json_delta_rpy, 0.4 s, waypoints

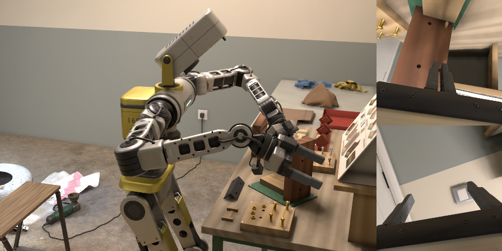R 553 -495 1177, 93 -3 -37, 8 99 11, 110. L 509 83 989, 57 -51 -64, 66 75 0, 6. Base. Camera 477 -1584 1667, -21 92 -33, 97 22 0

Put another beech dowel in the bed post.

{"right": {"position": {"x": 0.1, "y": 0.0, "z": -0.1}}, "left": {"position": {"x": 7.5, "y": -6.8, "z": 0.8}, "rotation": {"roll": -0.2, "pitch": -0.3, "yaw": 0.1}, "grip": 0.00}}
